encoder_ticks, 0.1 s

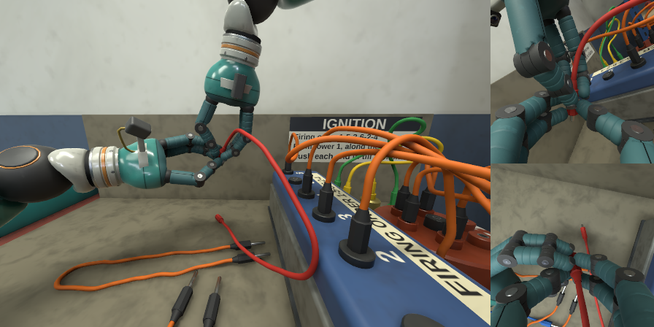R joints 118 44 -93 94 -78 61 -27, 513 17 1020, 22 23 -95, 22 -96 -18, 1, tips 0 -9 144, 12 10 147, -12 7 145. L joints 33 31 -16 107 95 -39 1, 517 30 1006, 42 -91 -1, -71 -32 -63, 7, tips 0 12 144, 12 -12 146, -12 -12 146. Torso joints 467. Base. Head -4 13. Camera 201 -7 1068, 97 -7 -23, -7 -100 0
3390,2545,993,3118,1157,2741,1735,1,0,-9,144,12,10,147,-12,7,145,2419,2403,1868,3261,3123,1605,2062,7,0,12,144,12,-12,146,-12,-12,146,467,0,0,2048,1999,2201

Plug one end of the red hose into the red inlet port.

3391,2546,994,3118,1158,2742,1735,0,0,13,132,12,-11,136,-12,-9,137,2418,2403,1868,3261,3123,1605,2060,0,0,6,142,12,-7,144,-12,-6,144,467,0,0,2048,1999,2201
